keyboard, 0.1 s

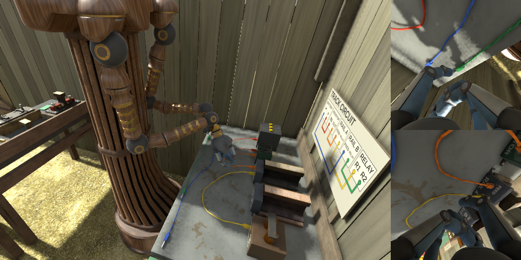R 228 768 817, 42 83 -37, 61 -56 -56, 0, tips 0 35 115, 22 0 179, 0 -7 139, -22 0 179. L 131 800 1172, 16 90 40, -33 43 -84, 0, tips 0 -35 115, 22 0 179, 0 7 140, -23 0 179. Base. Camera 860, 2 55 83, 100 -4 0

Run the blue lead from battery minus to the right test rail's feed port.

R> a19 r2 s8 e4 thumb 0 -1 -1
